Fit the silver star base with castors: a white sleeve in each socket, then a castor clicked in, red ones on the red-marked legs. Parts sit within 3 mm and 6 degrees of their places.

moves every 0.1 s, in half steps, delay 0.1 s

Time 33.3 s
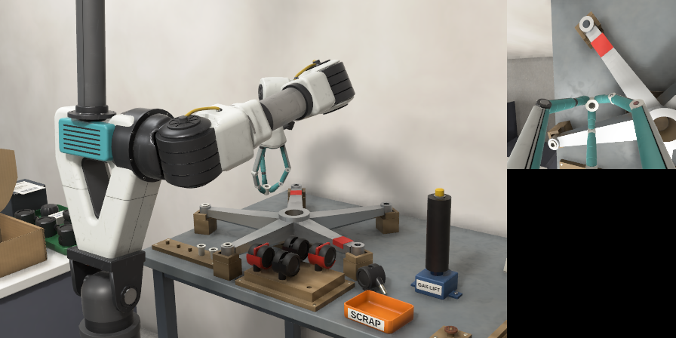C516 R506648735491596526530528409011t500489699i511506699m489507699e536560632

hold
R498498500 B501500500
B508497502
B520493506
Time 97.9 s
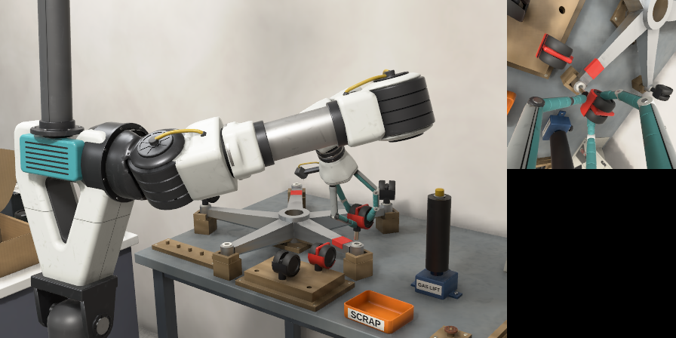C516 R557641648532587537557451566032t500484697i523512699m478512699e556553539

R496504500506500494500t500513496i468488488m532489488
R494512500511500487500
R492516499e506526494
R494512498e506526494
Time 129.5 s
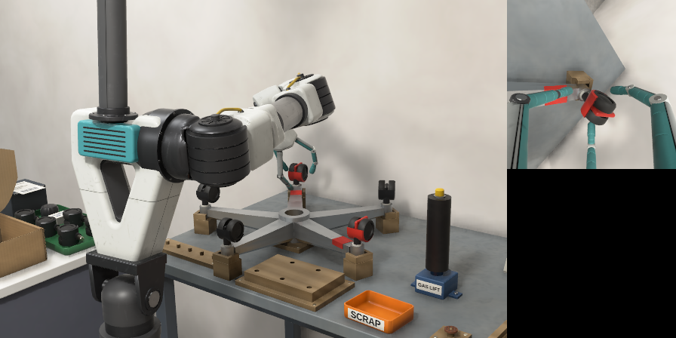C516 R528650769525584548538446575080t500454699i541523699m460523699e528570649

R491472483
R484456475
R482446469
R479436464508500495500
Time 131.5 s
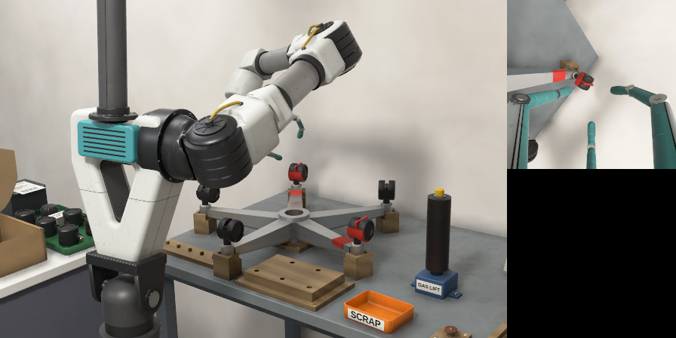C516 R518620751535564568529423557080t500453699i541523699m460523699e540541633

done
